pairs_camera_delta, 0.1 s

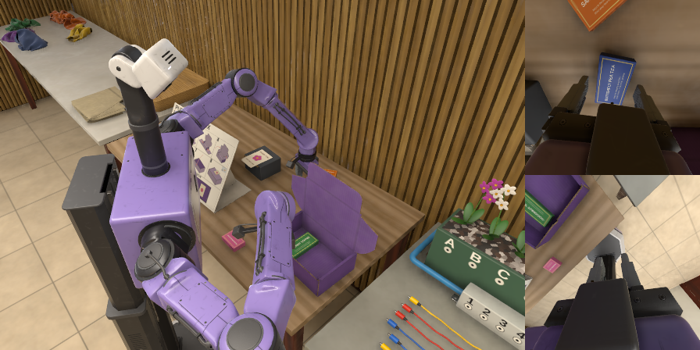R 34 237 993, 3 78 63, 14 62 -77, 32. L 174 28 1559, 3 78 63, 48 54 -69, 84. Base. Camera 1043, -3 -78 -63

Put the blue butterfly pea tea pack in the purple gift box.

R: position x=-1 y=+0 z=+0 | L: position x=+2 y=+15 z=+13 rotation rx=+0.1 ry=+0.3 rz=-0.3 | base forward=+0 left=+0 turn_left=+0.0
